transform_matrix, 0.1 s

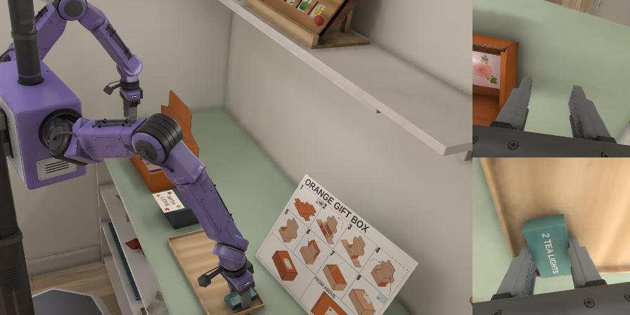R 359 -632 822, 26 -1 -97, 1 100 0, 41. L 457 225 947, 0 0 -100, 13 99 0, 48. Base. Camera -310 -1351 1874, 54 65 -53, 80 -59 9
right matrix: -0.966 0.012 0.258 0.359 0.011 1.000 -0.006 -0.632 -0.258 -0.003 -0.966 0.822; gripper: 0.041
left matrix: -0.991 0.131 -0.004 0.457 0.131 0.991 0.000 0.225 0.004 0.000 -1.000 0.947; gripper: 0.048
base: 0.000 0.000 0.000

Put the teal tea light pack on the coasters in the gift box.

right matrix: -0.966 0.012 0.258 0.359 0.011 1.000 -0.006 -0.631 -0.258 -0.003 -0.966 0.848; gripper: 0.039
